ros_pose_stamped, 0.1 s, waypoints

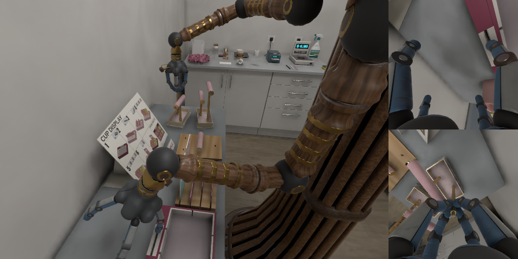R 616 -503 210, 0 1 -100, 13 -99 -1, 7, tips 0 -12 179, 13 0 179, 0 14 178, -13 0 179. L 604 338 118, 46 8 -88, -86 -22 -47, 195, tips 0 110 179, 110 0 179, 0 -110 179, -110 0 179. Base. Camera 352 667 719, 11 -82 -56, -99 -14 2
right_pose: {position: {x: 0.6157, y: -0.5026, z: 0.2096}, orientation: {x: -0.998, y: -0.068, z: 0.002, w: 0.003}}
right_gripper: {position: 0.0069}
right_thumb: {thumb_x: 0.0000, thumb_y: -0.0123, thumb_z: 0.1788}
right_index: {index_x: 0.0128, index_y: -0.0002, index_z: 0.1793}
right_middle: {middle_x: 0.0002, middle_y: 0.0143, middle_z: 0.1783}
right_ring: {ring_x: -0.0135, ring_y: 0.0001, ring_z: 0.1792}
left_pose: {position: {x: 0.6038, y: 0.3378, z: 0.1178}, orientation: {x: -0.763, y: 0.599, z: -0.161, w: 0.181}}
left_gripper: {position: 0.1954}
left_thumb: {thumb_x: 0.0000, thumb_y: 0.1098, thumb_z: 0.1788}
left_index: {index_x: 0.1098, index_y: 0.0000, index_z: 0.1788}
left_middle: {middle_x: 0.0000, middle_y: -0.1098, middle_z: 0.1788}
left_ring: {ring_x: -0.1098, ring_y: 0.0000, ring_z: 0.1788}
base: {forward: 0.0000, left: 0.0000, turn_left: 0.000}

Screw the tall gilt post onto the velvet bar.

right_pose: {position: {x: 0.6157, y: -0.5030, z: 0.2088}, orientation: {x: -0.952, y: 0.306, z: 0.003, w: 0.001}}
right_gripper: {position: 0.0000}
right_thumb: {thumb_x: -0.0010, thumb_y: 0.0026, thumb_z: 0.1699}
right_index: {index_x: -0.0109, index_y: -0.0005, index_z: 0.1643}
right_middle: {middle_x: -0.0006, middle_y: -0.0074, middle_z: 0.1646}
right_ring: {ring_x: 0.0097, ring_y: 0.0002, ring_z: 0.1645}
left_pose: {position: {x: 0.6046, y: 0.3381, z: 0.1180}, orientation: {x: -0.764, y: 0.599, z: -0.160, w: 0.179}}
left_middle: {middle_x: 0.0000, middle_y: -0.1099, middle_z: 0.1788}
left_ring: {ring_x: -0.1099, ring_y: 0.0000, ring_z: 0.1788}
base: {forward: -0.0001, left: -0.0006, turn_left: 0.000}
